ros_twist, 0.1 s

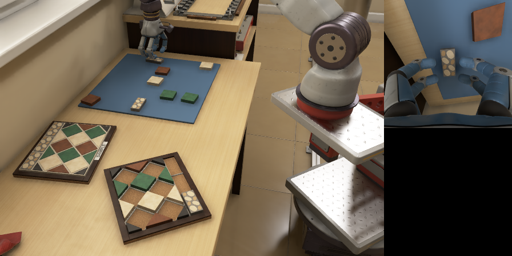R 588 -637 36, -1 0 -100, 80 60 0, 40, tips 18 -28 131, 18 28 131, -18 27 130, -18 -28 131. Base. Camera 1085 645 670, -37 -72 -59, -89 46 0

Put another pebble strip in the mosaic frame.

twist: {linear: {x: -0.002, y: -0.002, z: -0.004}, angular: {x: -0.02, y: 0.00, z: 0.11}}
gripper: {position: 0.040}
thumb: {thumb_x: 0.000, thumb_y: 0.000, thumb_z: 0.000}
index: {index_x: 0.000, index_y: 0.000, index_z: 0.000}
middle: {middle_x: 0.000, middle_y: 0.000, middle_z: 0.000}
ring: {ring_x: 0.000, ring_y: 0.000, ring_z: 0.000}
cmd_vel: {linear: {x: 0.000, y: 0.000}, angular: {z: 0.00}}
